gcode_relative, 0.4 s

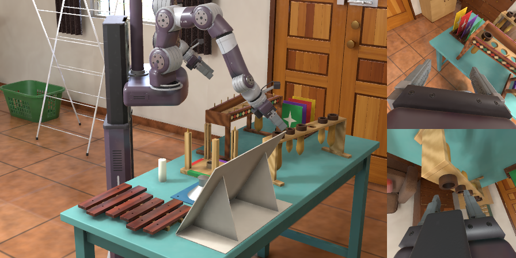R 483 -347 220, 65 14 -75, -21 98 0, 59. L 266 297 259, 75 -10 -65, -9 -99 4, 94. Base. Camera 72 -2467 926, 4 95 -32, 100 -4 0

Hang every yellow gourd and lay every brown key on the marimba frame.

T1 G91 G1 X1.4 Y-1.1 Z-28.7
T2 G91 G1 X0.3 Y-0.2 Z0.0
